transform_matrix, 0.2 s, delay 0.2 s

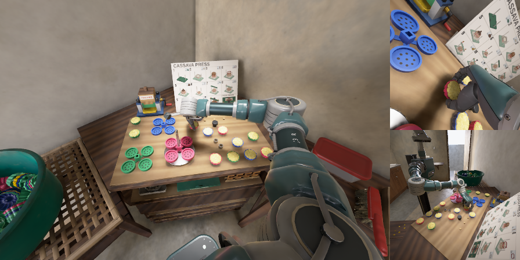R 595 -282 46, -8 -20 -98, 94 -35 0, 48, tips 15 15 124, 24 77 125, 6 79 125, -10 40 62, -21 40 56. Base. Head -28 46. Camera 125 -43 553, 61 -32 -72, -47 -88 0
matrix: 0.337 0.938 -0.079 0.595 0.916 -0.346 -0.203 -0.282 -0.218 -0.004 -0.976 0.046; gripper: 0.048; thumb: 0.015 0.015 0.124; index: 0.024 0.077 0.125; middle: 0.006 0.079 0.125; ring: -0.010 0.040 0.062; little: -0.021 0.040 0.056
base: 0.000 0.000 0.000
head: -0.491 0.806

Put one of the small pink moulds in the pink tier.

matrix: 0.337 0.938 -0.080 0.573 0.916 -0.346 -0.203 -0.225 -0.218 -0.005 -0.976 0.103; gripper: 0.033; thumb: 0.015 0.030 0.122; index: 0.023 0.069 0.124; middle: 0.006 0.070 0.123; ring: -0.010 0.041 0.058; little: -0.021 0.040 0.053
head: -0.490 0.806
